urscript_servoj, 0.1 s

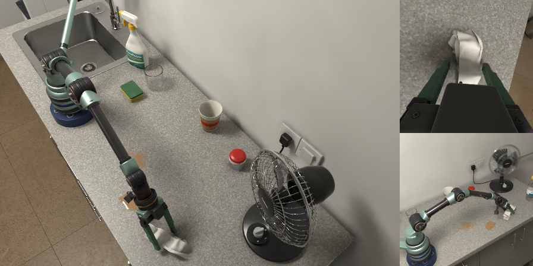R joints 45 70 52 25 -18, 482 -487 25, 38 -39 -84, -49 -85 17, 65. Camera 633 -862 1081, -7 60 -79, 99 14 1
servoj([0.7910, 1.2202, 0.9151, 0.4294, -0.3154])
rq_move(46)

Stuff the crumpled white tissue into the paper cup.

rq_move(174)
